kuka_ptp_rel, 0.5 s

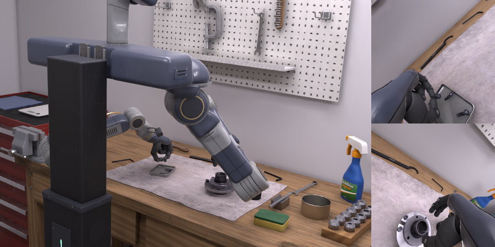R joints 37 41 -77 118 10 -105 60, 439 -113 120, 0 0 -100, 98 -19 0, 48, tips 15 15 125, 24 79 126, 6 78 125, -10 40 66, -22 39 59. L joints 81 26 -101 114 11 -65 23, 461 169 42, 12 -2 -99, -98 13 -12, 0, tips 18 -37 105, 20 -53 108, 6 -45 65, -10 -42 57, -22 -41 52. Torso joints 678. Base. Camera -932 -956 677, 78 57 -26, 60 -80 4

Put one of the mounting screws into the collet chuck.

R: PTP_REL {A1 0.84, A2 0.24, A3 1.49, A4 0.36, A5 2.28, A6 1.50, A7 -1.67}
R: GRIP(27.9)
R: SET_thumb({thumb_x -0.1, thumb_y 12.9, thumb_z 0.0})
R: SET_index({index_x 0.0, index_y -13.1, index_z 0.0})
R: SET_middle({middle_x 0.0, middle_y -12.1, middle_z 0.0})
L: PTP_REL {A1 -0.39, A2 -1.28, A3 0.61, A4 0.32, A5 -0.42, A6 0.07, A7 1.23}
L: GRIP(0.4)
